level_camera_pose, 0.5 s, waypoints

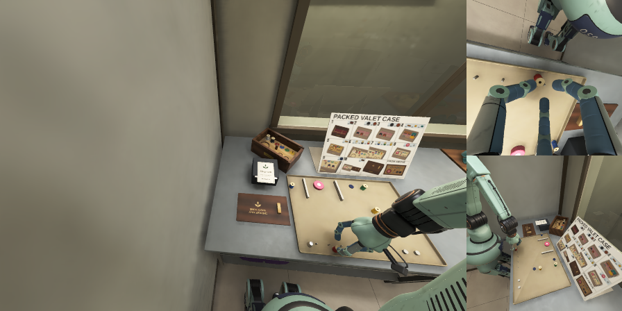R 374 597 122, -25 96 -9, -91 -20 36, 31, tips 0 -23 147, 20 12 147, -20 12 147. Base. Camera 665, 0 75 66, 100 0 0
R594649280475596491409480536031t500500500i500500500m500500500 B500500500

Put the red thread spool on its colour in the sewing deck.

R594658280476596489408481535031
